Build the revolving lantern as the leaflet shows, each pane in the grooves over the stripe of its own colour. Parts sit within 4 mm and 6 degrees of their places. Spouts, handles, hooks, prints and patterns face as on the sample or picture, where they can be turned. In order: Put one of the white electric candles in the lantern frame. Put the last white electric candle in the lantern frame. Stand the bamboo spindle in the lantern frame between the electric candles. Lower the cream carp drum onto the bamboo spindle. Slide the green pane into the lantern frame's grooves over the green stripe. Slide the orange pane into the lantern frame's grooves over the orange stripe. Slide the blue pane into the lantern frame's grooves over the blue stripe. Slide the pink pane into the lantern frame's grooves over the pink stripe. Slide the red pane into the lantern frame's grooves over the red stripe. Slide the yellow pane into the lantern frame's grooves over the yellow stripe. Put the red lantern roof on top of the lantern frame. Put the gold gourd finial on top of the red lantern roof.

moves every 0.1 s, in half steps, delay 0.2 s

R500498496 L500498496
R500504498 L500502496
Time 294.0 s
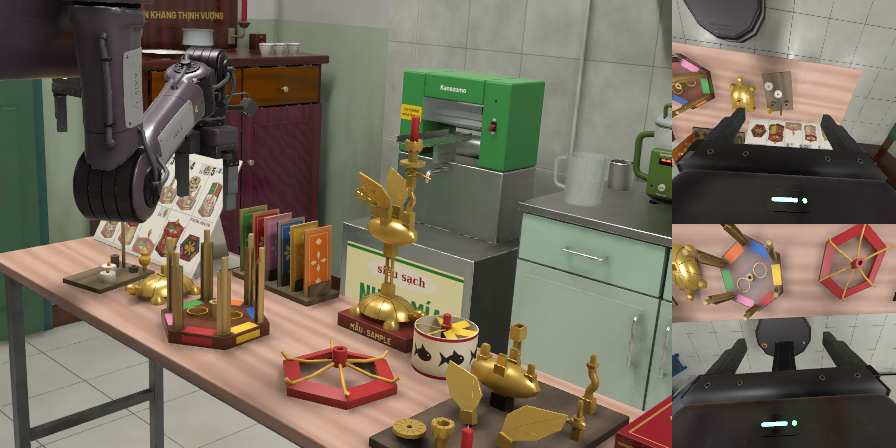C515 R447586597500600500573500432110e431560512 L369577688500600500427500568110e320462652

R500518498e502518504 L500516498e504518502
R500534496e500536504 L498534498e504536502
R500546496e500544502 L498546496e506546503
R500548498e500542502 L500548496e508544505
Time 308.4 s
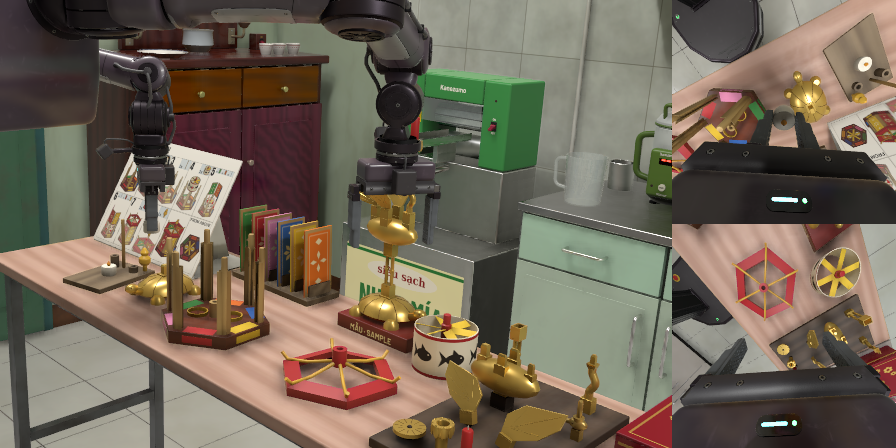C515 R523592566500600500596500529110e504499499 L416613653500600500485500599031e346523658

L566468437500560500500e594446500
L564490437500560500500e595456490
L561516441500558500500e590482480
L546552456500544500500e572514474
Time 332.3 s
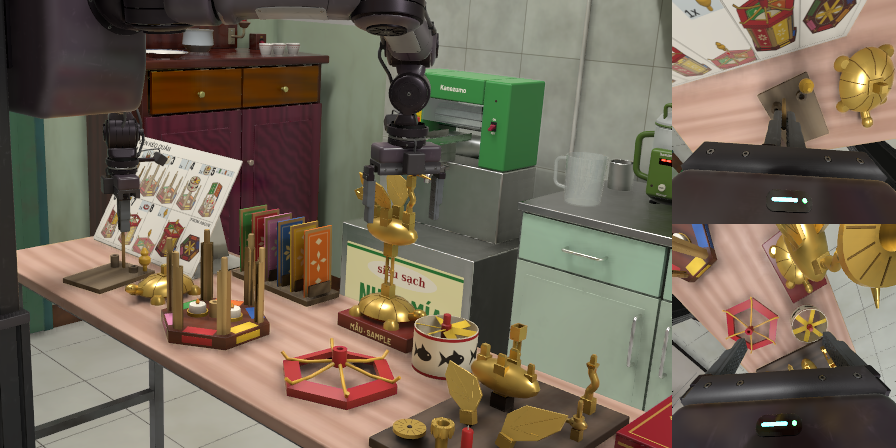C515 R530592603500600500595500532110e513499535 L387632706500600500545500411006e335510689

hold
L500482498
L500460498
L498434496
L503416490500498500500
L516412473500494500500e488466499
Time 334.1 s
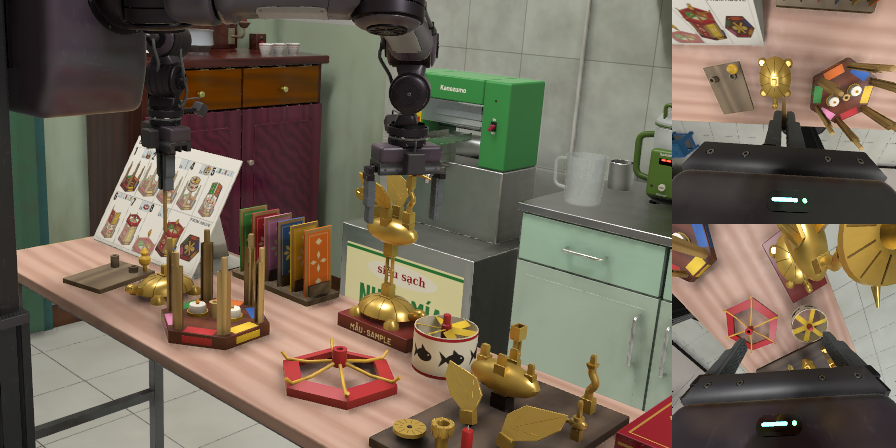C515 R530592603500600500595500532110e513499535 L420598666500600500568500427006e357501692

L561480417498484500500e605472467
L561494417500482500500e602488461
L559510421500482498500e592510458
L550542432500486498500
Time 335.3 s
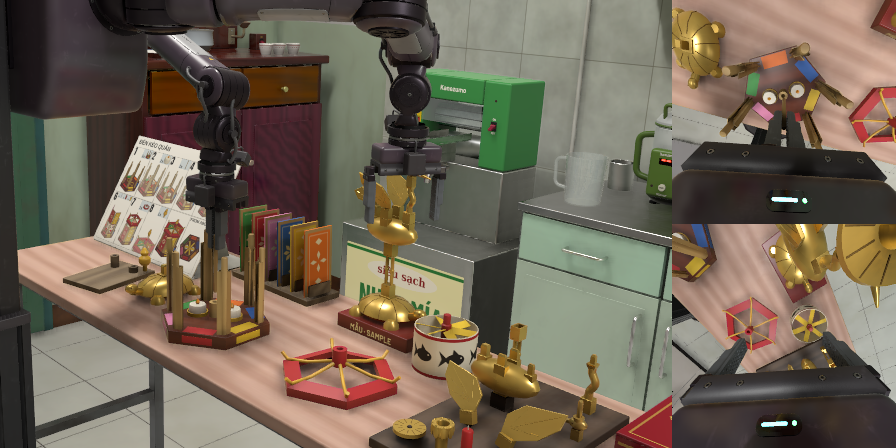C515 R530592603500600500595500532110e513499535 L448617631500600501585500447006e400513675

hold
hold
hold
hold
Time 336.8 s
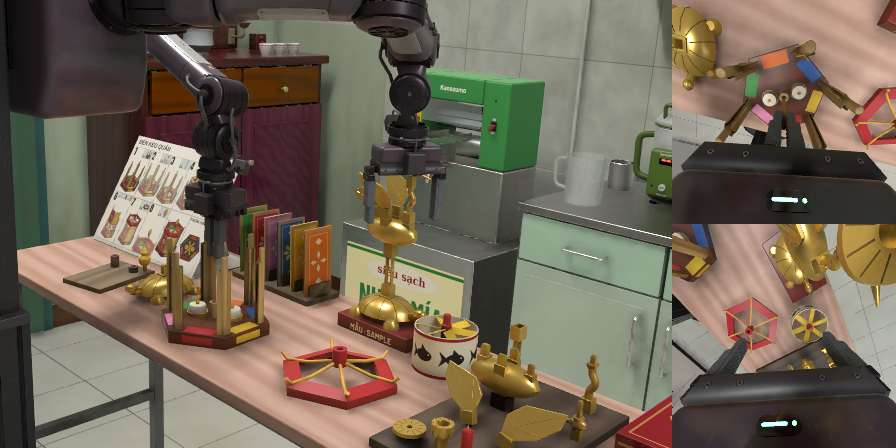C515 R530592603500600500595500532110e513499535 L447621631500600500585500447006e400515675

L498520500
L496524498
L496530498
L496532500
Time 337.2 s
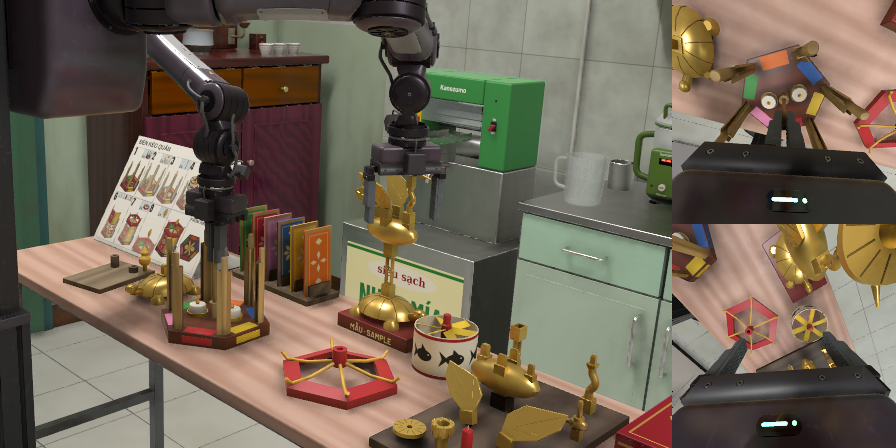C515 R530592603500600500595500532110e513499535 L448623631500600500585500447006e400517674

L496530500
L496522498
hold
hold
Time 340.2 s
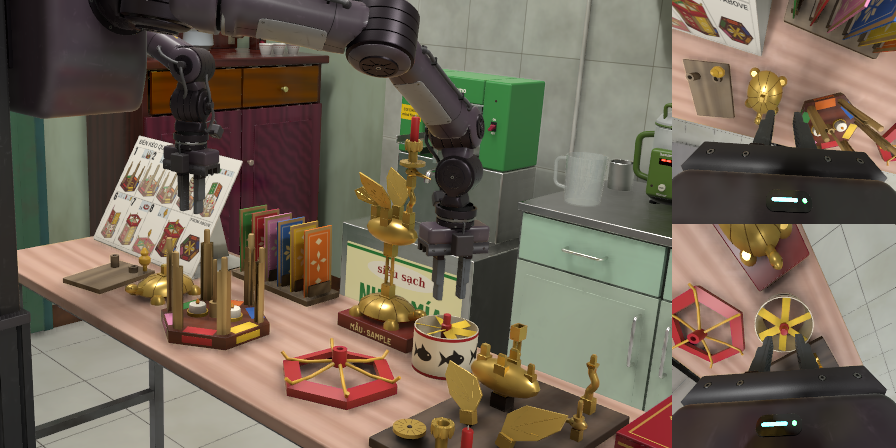C515 R552624596500600500596500528032e513513547 L428611676500600500585500447026e367502691

L465526579e488502501
L473544560e504520500
L483546533500500500500e512528499
L493536511e512520497
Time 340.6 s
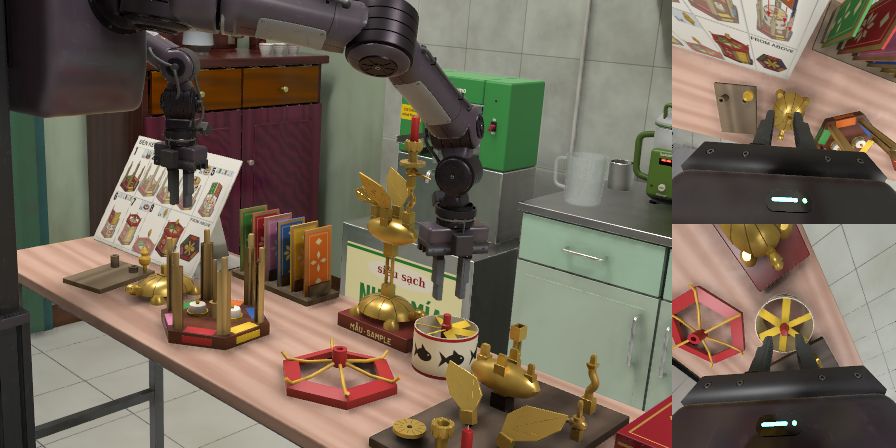C515 R552624596500600500596500528032e513513547 L420614696500600500585500447026e359501692

L498520500
hold
hold
hold
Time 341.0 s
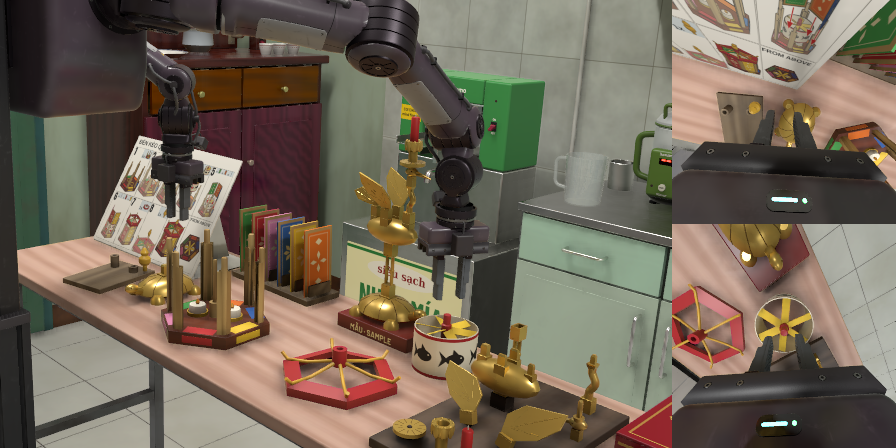C515 R552624596500600500596500528032e513512547 L418622700500600499585500447026e360505692

hold
hold
R496496500
hold
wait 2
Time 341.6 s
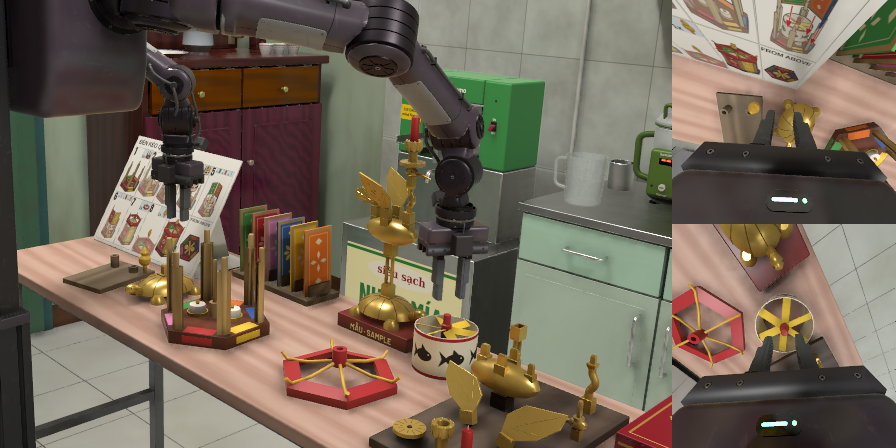C515 R552624596500600500596500528032e513512547 L418622700500600500585500447026e360505692

R498510500
R498524500
R498538500
R500542498
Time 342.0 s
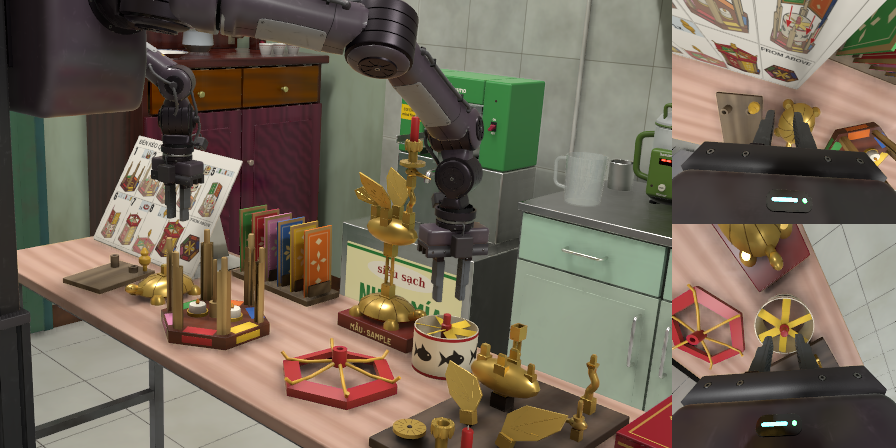C515 R552626596500600500596500528032e513513548 L418622700500600500585500447026e360505692

R498536498
R496526500
R496512498
hold
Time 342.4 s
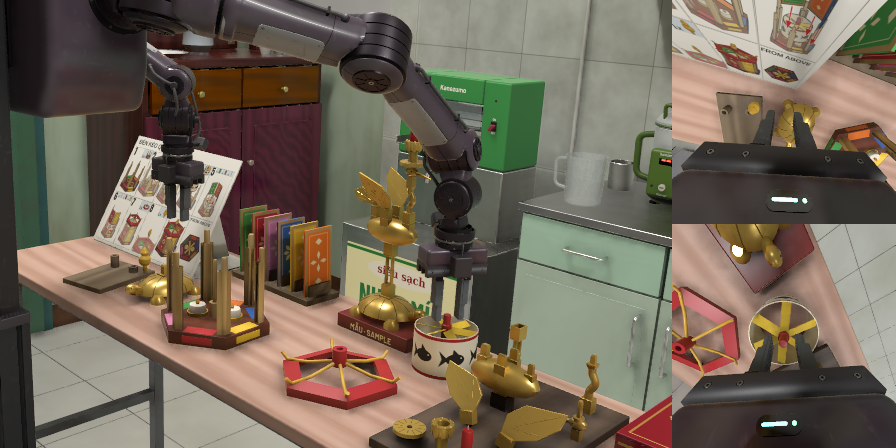C515 R552634597500600500596500528032e511519552 L418622700500600500585500447026e360505692

hold
R496498500500500500478
hold
hold
hold
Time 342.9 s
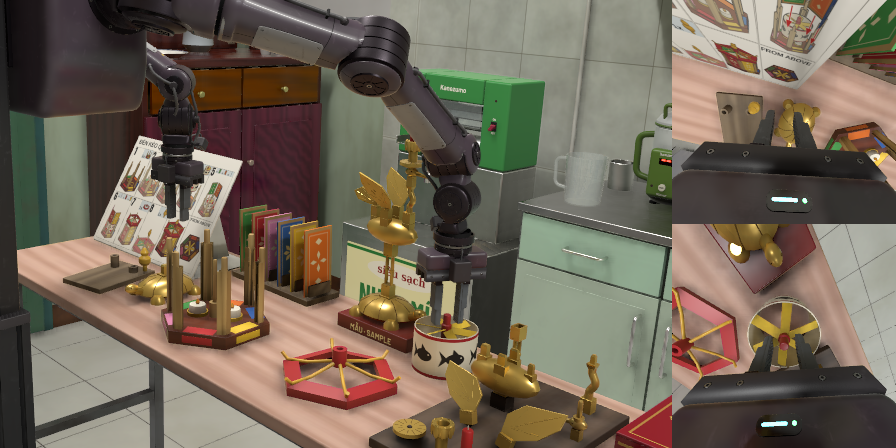C515 R552636596500600500596500528032e511520553 L418622700500600500585500447026e360505692

hold
hold
R498498498500500500496
hold
hold
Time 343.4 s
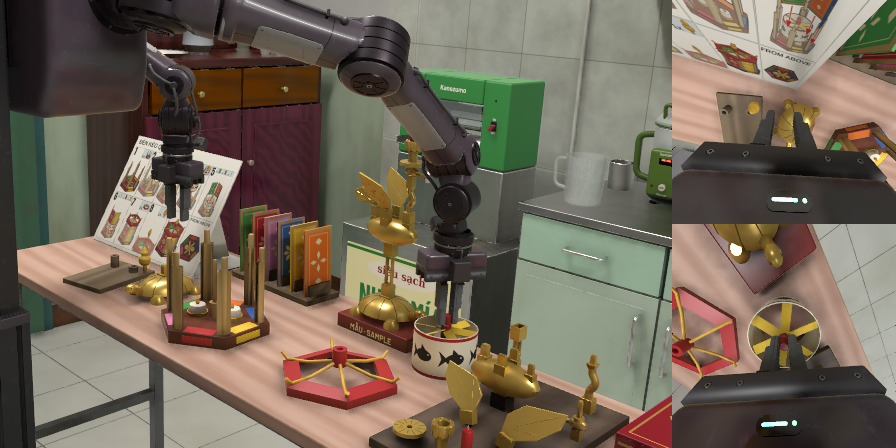C515 R552636597500600500596500528012e511520553 L418622700500600500585500447026e360505692

hold
R496482500
R496462500
R498434498
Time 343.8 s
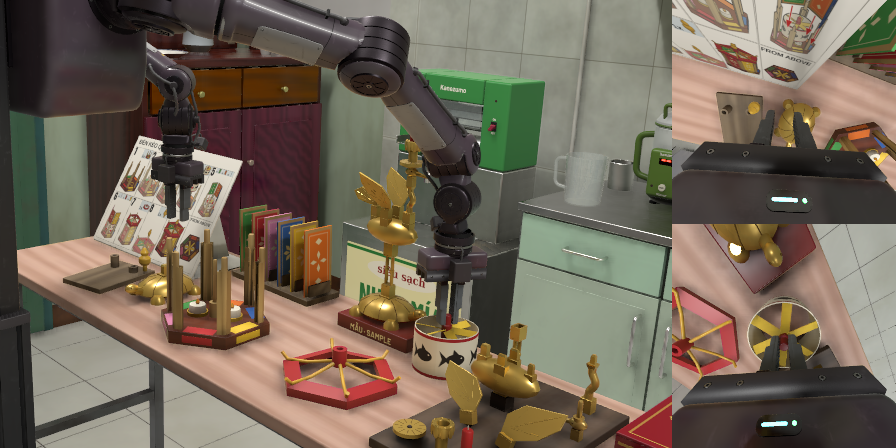C515 R552635596500600500596500528012e511520553 L418622700500600500585500447026e360505692

R494414497
R484400501e511444471
R470400503500498500500
R451408506
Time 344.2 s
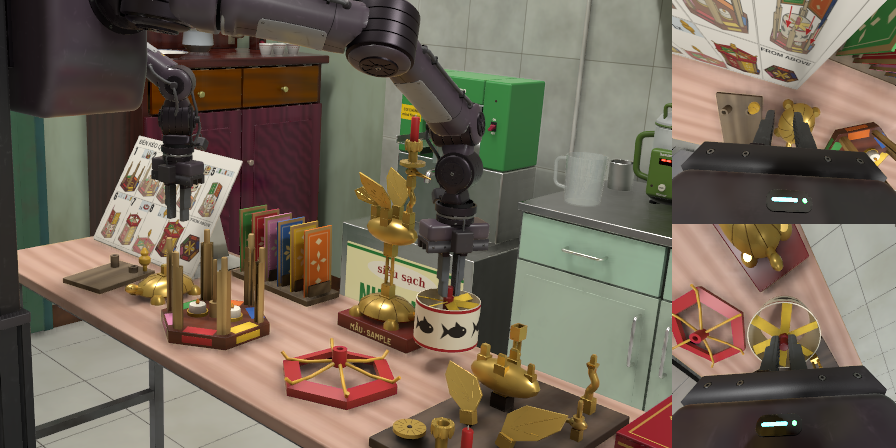C515 R551617597500600500596500528012e513509544 L418622700500600500585500447026e360505692

R433420508498496500500
R419438513
R408454518500496502500
R402468520500494502500
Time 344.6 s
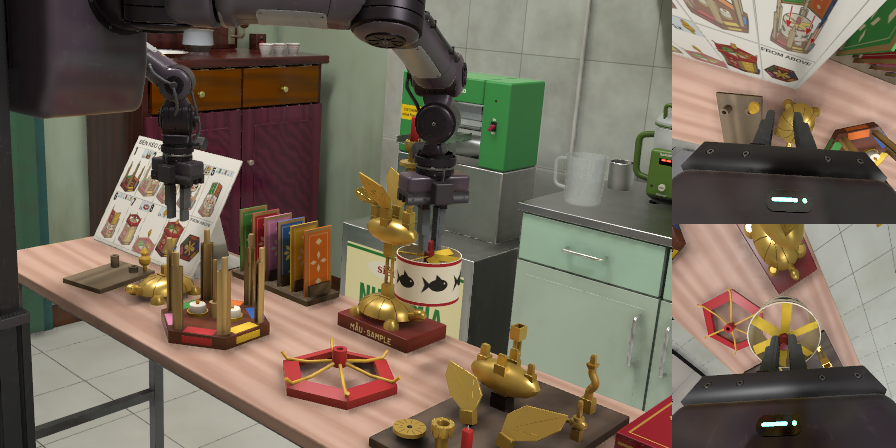C515 R538600599501600500595499530012e513501535 L418622700500600500585500447026e360506692

R398478521500494500500
R398482523500494500500e502492520 Le506500499
R397482525500494502500
R399482529500494502500
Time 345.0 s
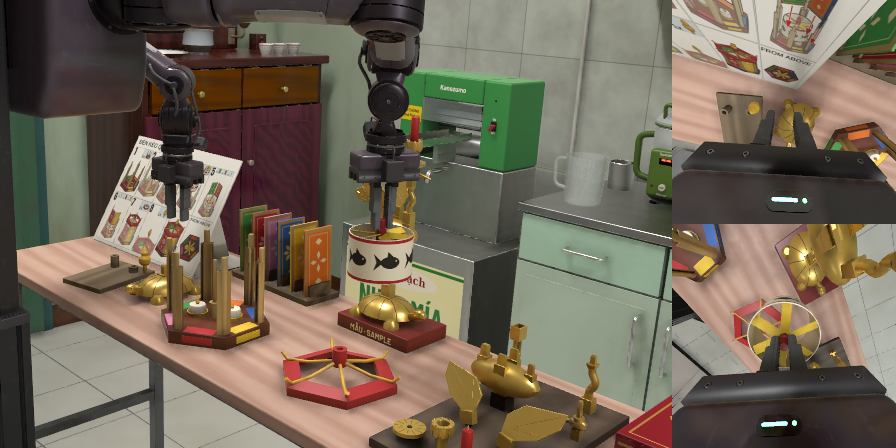C515 R519595603501600500594499534012e513501533 L418622700500600500585500447026e360506692

R399484529e504490551 Le506504501
R399482531500496500500e500476564
R401482534500494500500e498472570
R401482536500494500500e493472580
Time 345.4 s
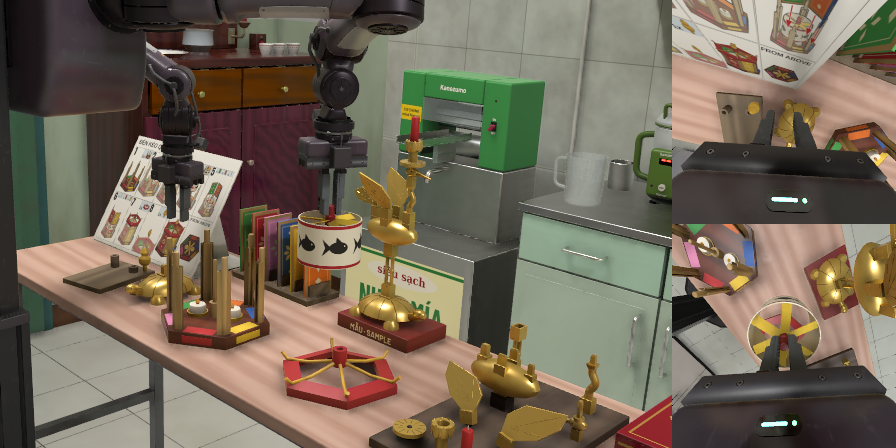C515 R497592609500600500593500537012e514498541 L418623700500600500585500447026e360505692

R403482536500494500500e487476585
R402482538500494502500e480472589
R404482538500494502500e472476590
R406482542502494500500e464474591
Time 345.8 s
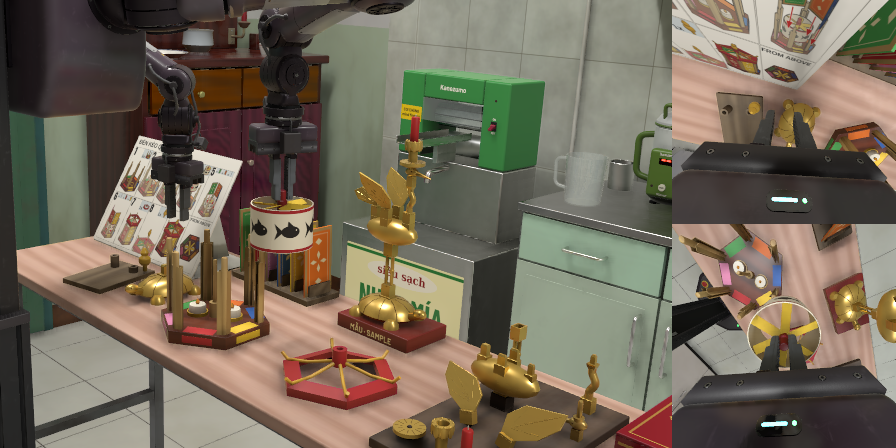C515 R473587618500600500591500542012e511491562 L418622700500600500585500447026e360505692

R408484542502496500500e454474592
R414496541500496500500e452484586
R427512534500496500500
R456524520
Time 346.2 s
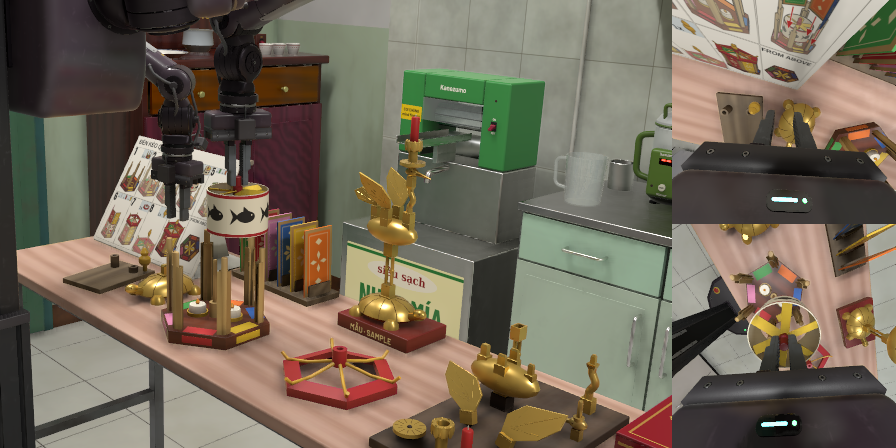C515 R455584627501600500589499545012e504486577 L418622700500600500585500447026e360505692

R481528506
R496520500
hold
hold
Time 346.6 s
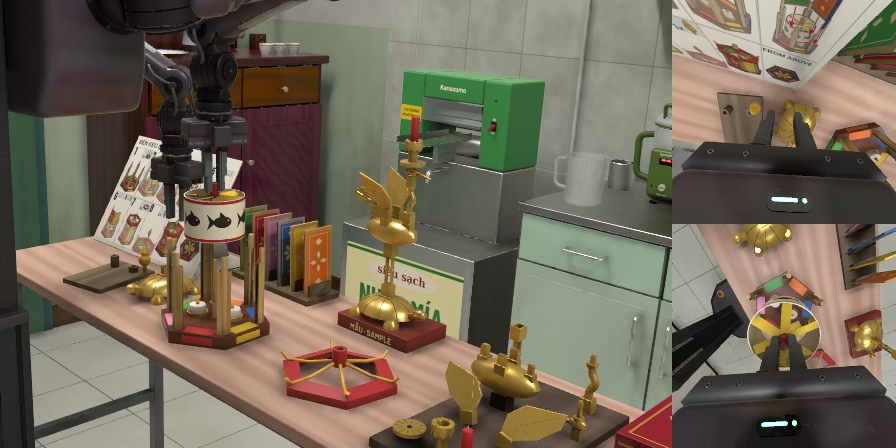C515 R446590631501600500589499546012e498489588 L418622700500600500585500447026e360505692

R500498498500498500500
R500498498
L498498498
R500498496
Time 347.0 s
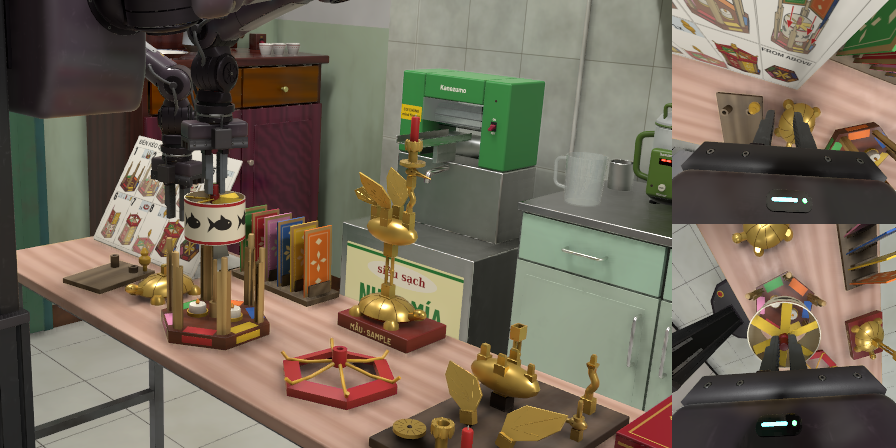C515 R447590631501600500588500547012e497489589 L418622700500600500585500447026e360505692

hold
R501498494
R503498494
R503500494
hold
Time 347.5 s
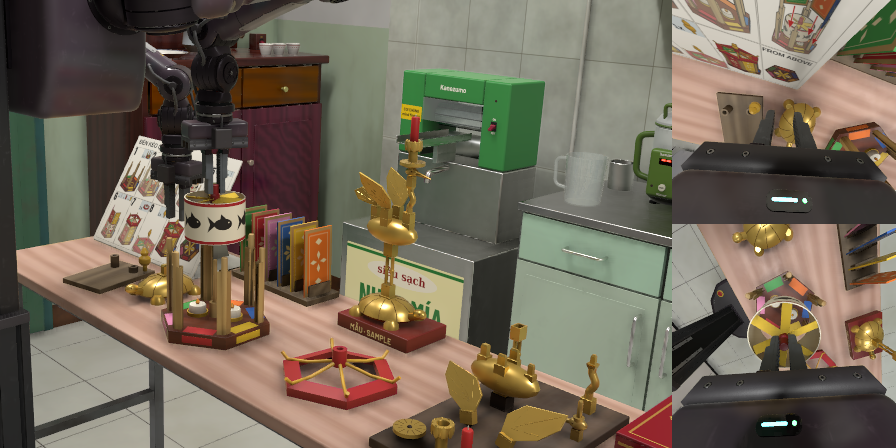C515 R447590631501600500588500547012e498489589 L418622700500600500585500447026e360505692

hold
R500512498
R500528498502500502500
R500544500
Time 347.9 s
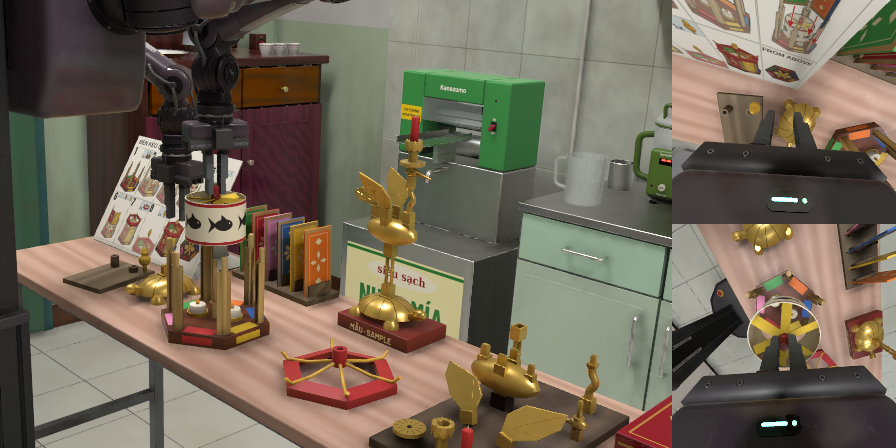C515 R447590630501600500588500547012e498489588 L418622700500600500585500447026e360505692

R500558498
R500566498e495538512
R500566498e491538515
R500558498e491534511
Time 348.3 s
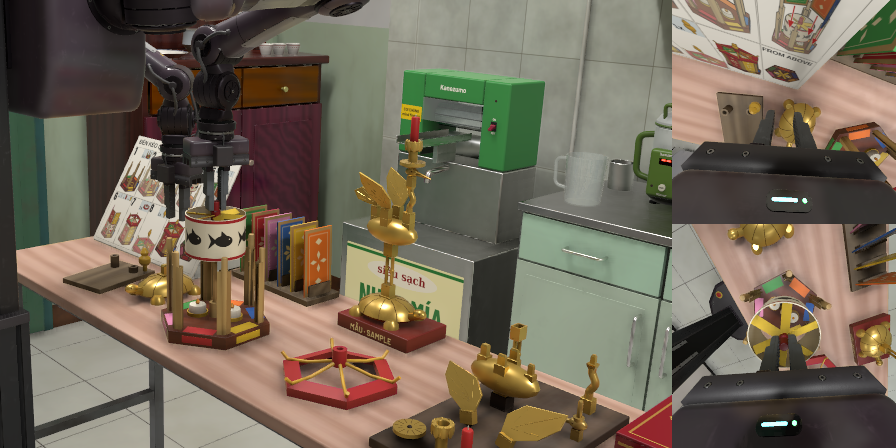C515 R447600631500600500588500547012e498496590 L418622700500600500585500447026e360505692

R498550498e493532507
R500536496e496526504
R500522496e496516504
R500518498e496512504
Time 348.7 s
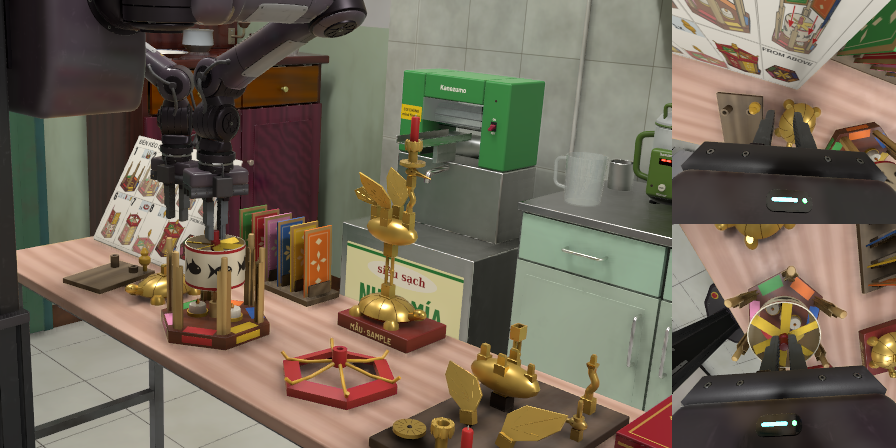C515 R447613631500600500588500547012e496503592 L418622700500600500585500447026e360505692

R500516498e496510504
R498516496e498510502
R498514498e498510502
R500508498e498506502
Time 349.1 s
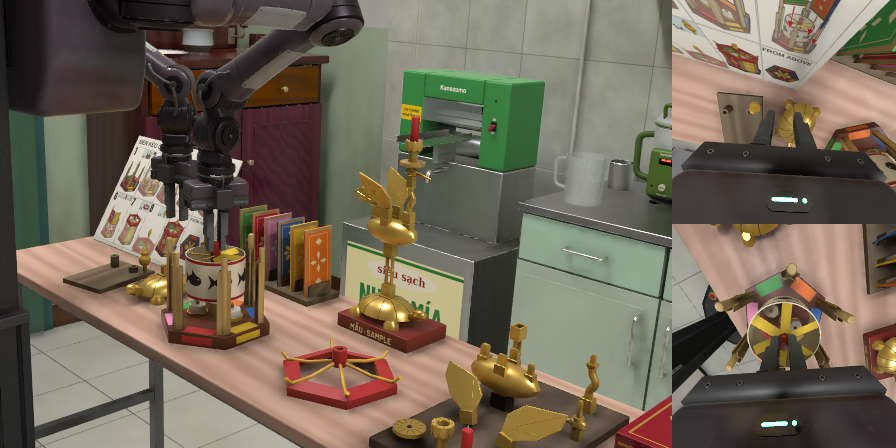C515 R447618631500600500588500547012e495507593 L418622700500600500585500447026e360505692

hold
hold
hold
R500498496500502500514
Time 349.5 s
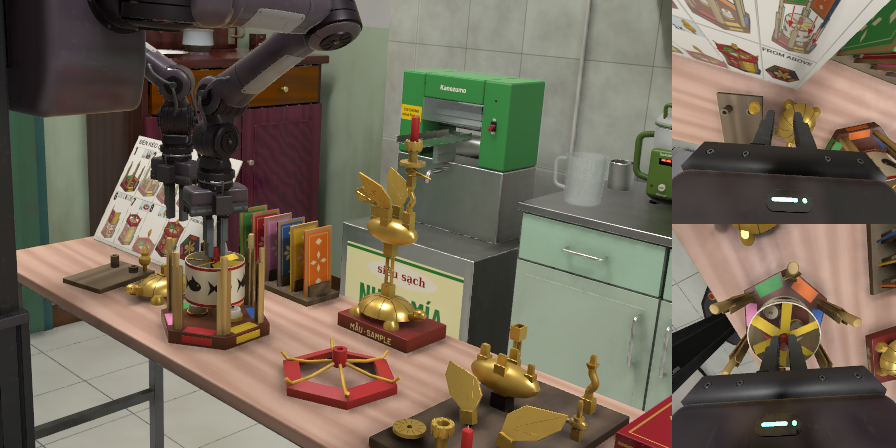C515 R447620631500600500588500547012e494507593 L418622700500600500585500447026e360505692

hold
hold
hold
hold
hold
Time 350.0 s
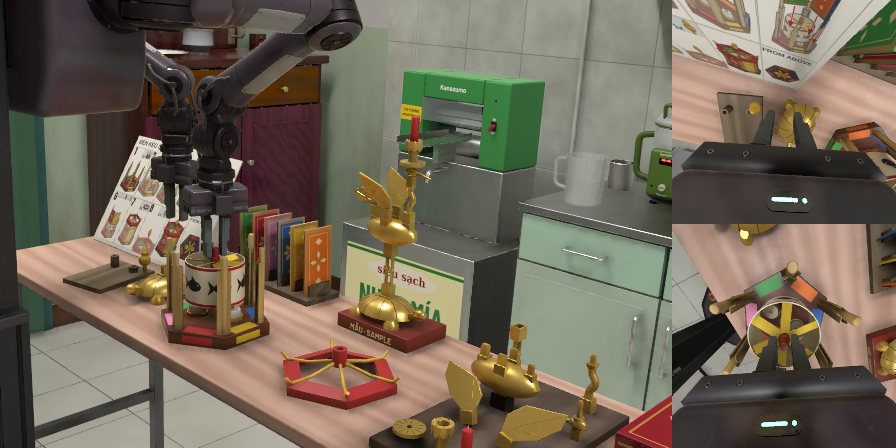C515 R447620631500600500589500546025e495508593 L418622700500600500585500447026e360505692

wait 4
R500500500
hold
hold
hold
R500482496 L494490501500496500500
R500464496 L487480509500490500500
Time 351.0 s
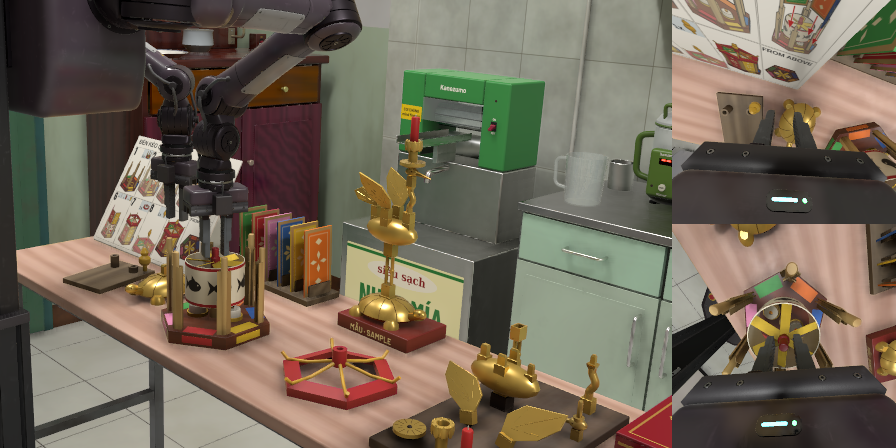C515 R447620631500600500589500546026e494508593 L418622700500600500585500447026e360505692

R508442495 L476466518500480500500
R523430488 L468458525500474500500
R552446478e534454453 L466452527502472500500
R579472469e542464437 L468454525500474500500
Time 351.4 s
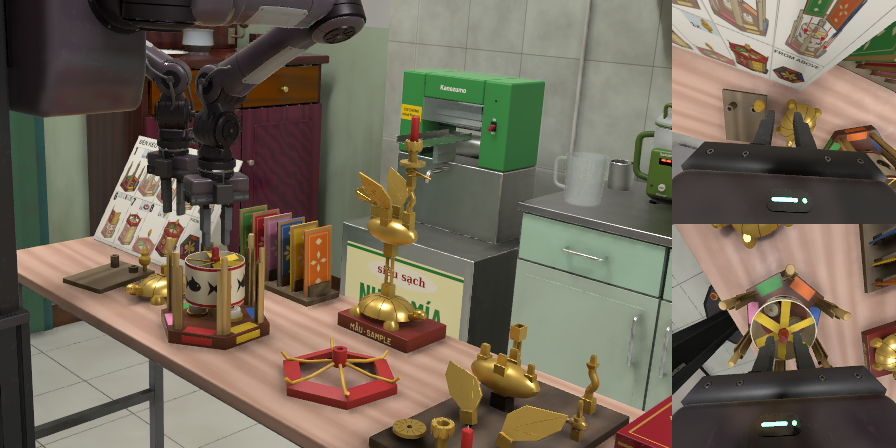C515 R448613631500600500589500546026e496503591 L415619703500600500589500454026e356503692

R591496464e540484433 L476464520500480502500
R596512462e534490437 L485474513500486502500
R596520462e530500436 L492488505
R593520464e528518430 L496496500500498500500
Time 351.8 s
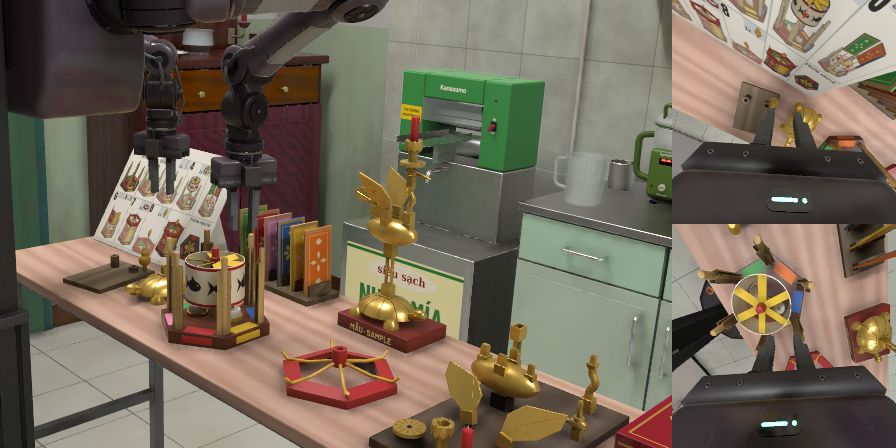C515 R463606626500600500589500546026e505496579 L408609709500600500596500471026e347500692

R589518464e524522430
R591518464e520528431
R591518464
R592520462e509520447 Le508504501
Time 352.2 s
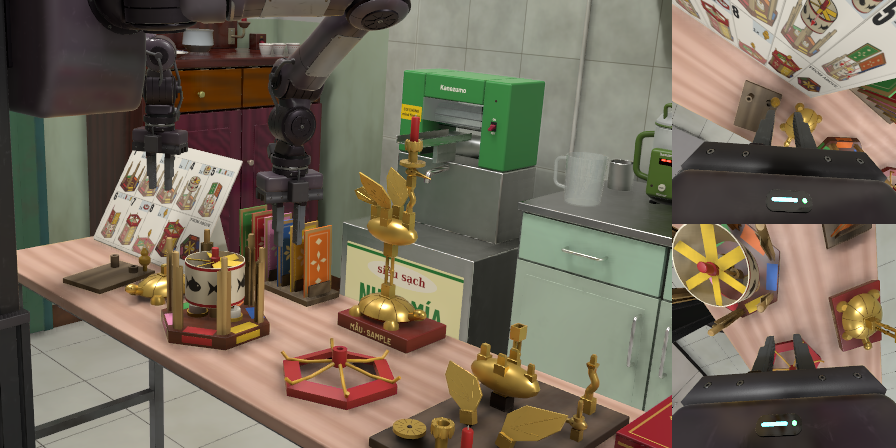C515 R484610618499600500589500546026e511498563 L407608710500600500597500474026e346499692

R587516467e506520454 Le508506501
R579516469
R560510475
R538506483
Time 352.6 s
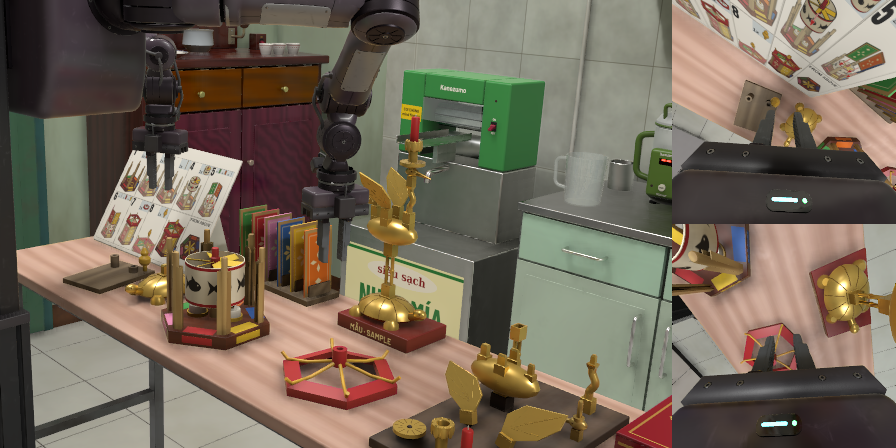C515 R504614611499600500589500546026e514503550 L407608710500600500597500474026e346499692

R517502491
hold
hold
hold
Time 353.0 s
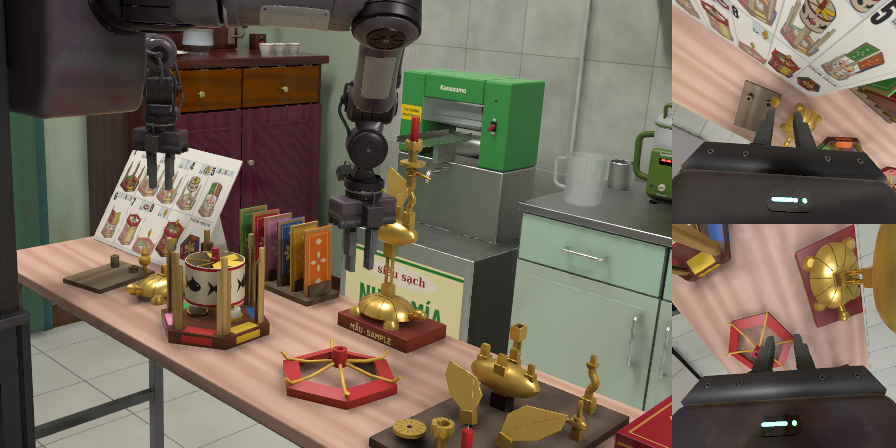C515 R514616607500600500589500546026e514503546 L407608710500600500597500474026e346499692

hold
R498498500
L500498496
R498498500
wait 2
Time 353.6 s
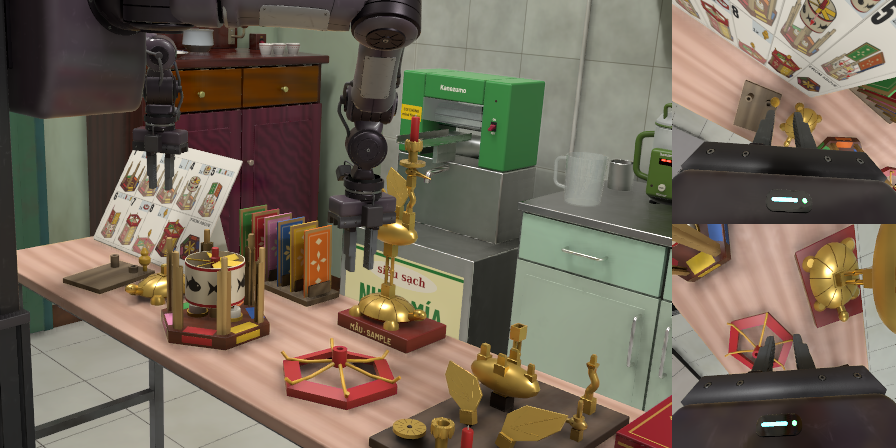C515 R513616607500600500589500546026e514503546 L407608709500600500597500474026e346499692

R498500498
B499502493
B497506480
B495511466
L496498498 B493515454
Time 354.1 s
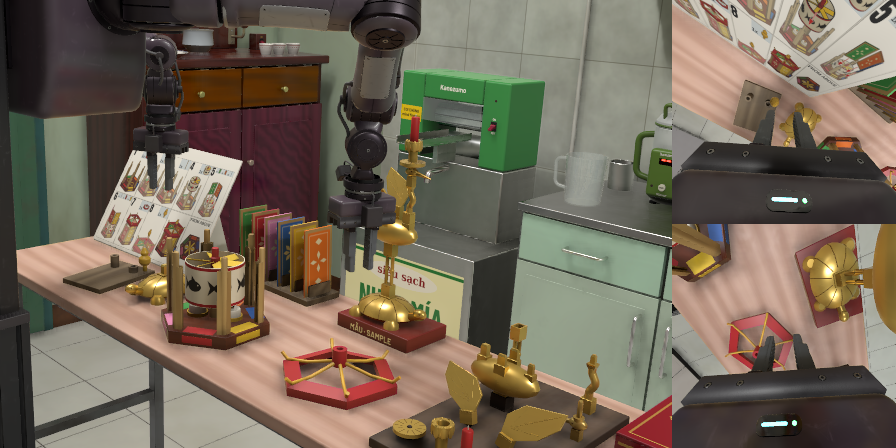C515 R513616606500600500589500545026e512503543 L409608709500600500596500473026e348499693

B492518443
B491520435
B491522430
B491523427
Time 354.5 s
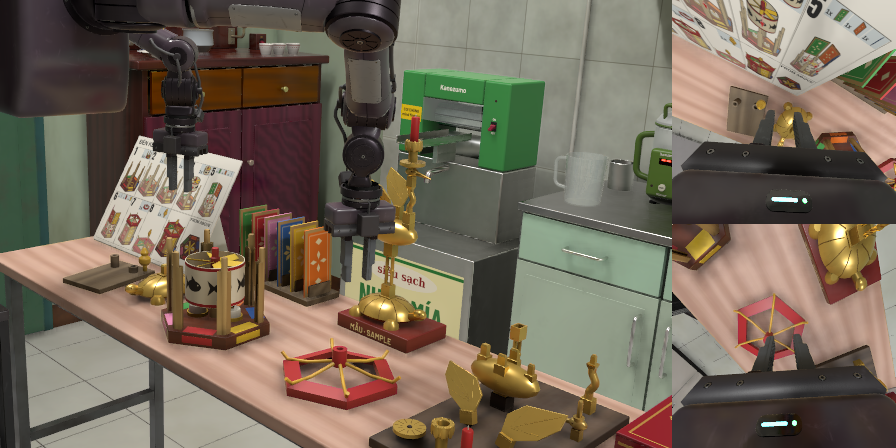C515 R511616591500600500594500533026e503503531 L420608707500600500592500461026e357499698

B491523427
B491521431
B492519438
B493517446
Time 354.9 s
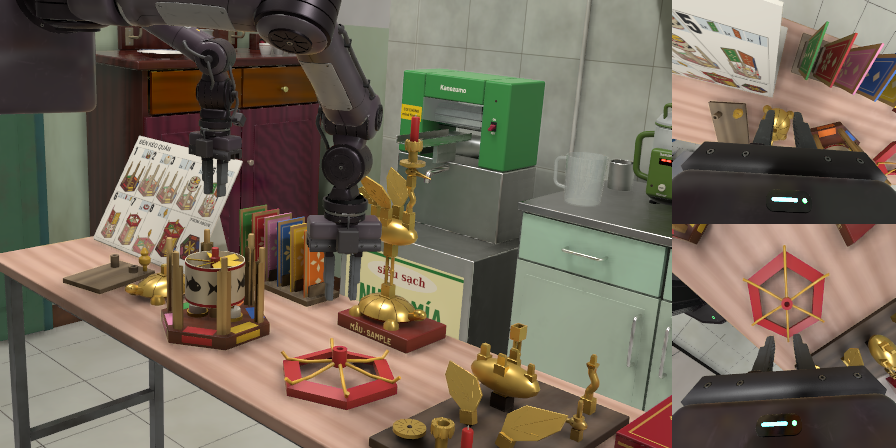C515 R503616567500600500599500512026e482503510 L440608700500600500581500442026e377499705

B494514456
B495509469
B497505483
hold
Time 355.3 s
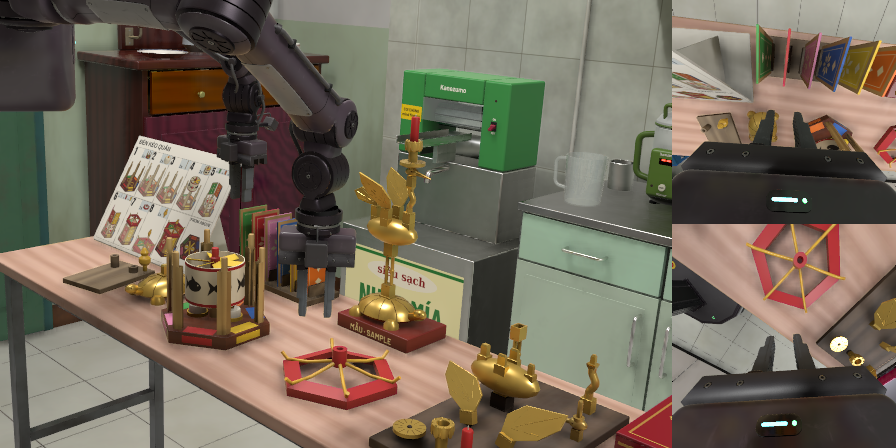C515 R494616550500600501600500495026e463503497 L454608691500600500570500429026e393499707

hold
hold
hold
hold
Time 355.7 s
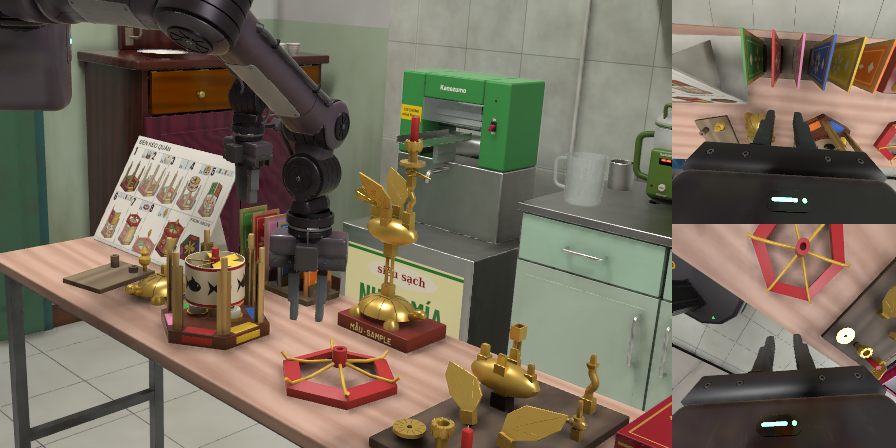C515 R492616547500600500600500492026e460503495 L456608689500600500568500427026e395499707

L499496514
L503494532502498500500
L507492555
L510490573502498502500
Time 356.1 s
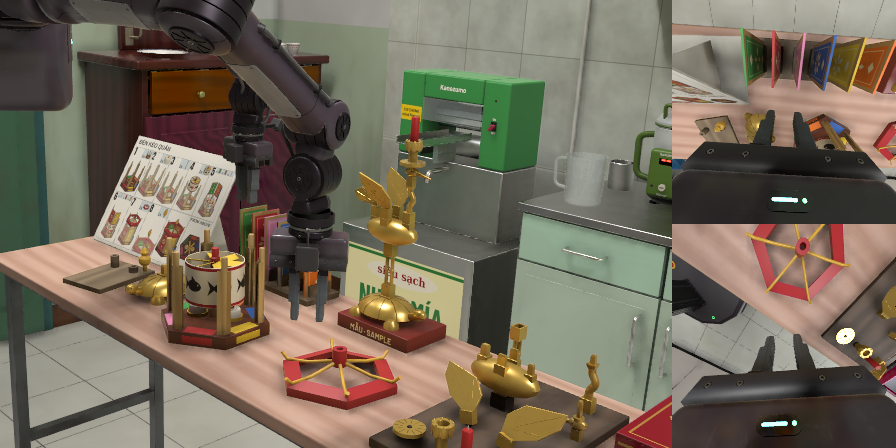C515 R492616547500600500600500492026e460503495 L456608691500600500568500427026e395499707

L509502581504496502500
L508516571504496502500
L504526543
L501526516
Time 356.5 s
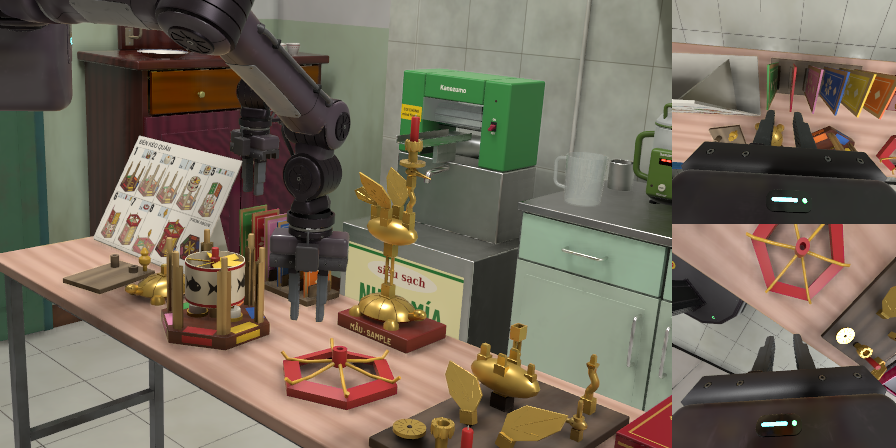C515 R492616547500600500600500492026e460503495 L459608707498600502570503429026e396500707

L498516502
hold
hold
hold
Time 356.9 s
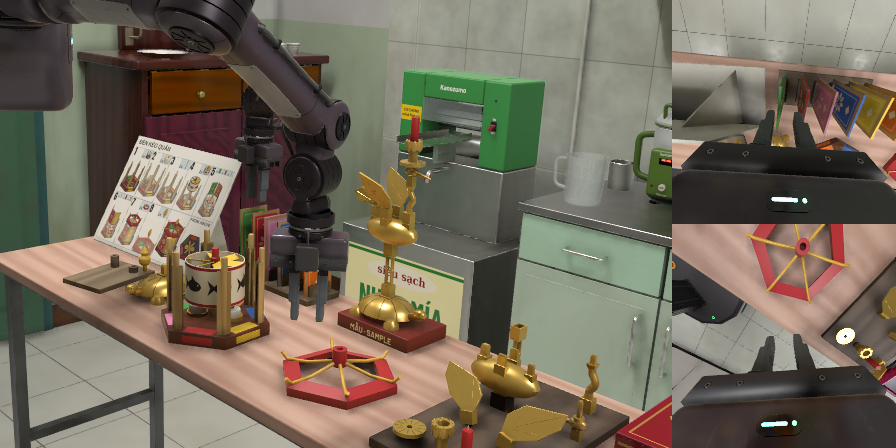C515 R492616547500600500600500492026e460503495 L459613711497600502570503429026e398502706

L498512500
L498526502
L498534502498502498500
L498536502
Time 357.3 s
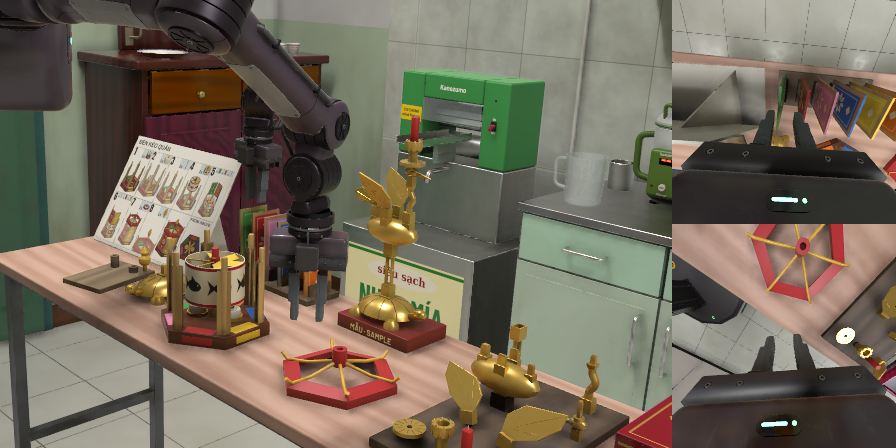C515 R492616547500600500600500492026e460503495 L459614711498600503570503429026e398503706

L496536500
L496534500
L498532500
L498532498
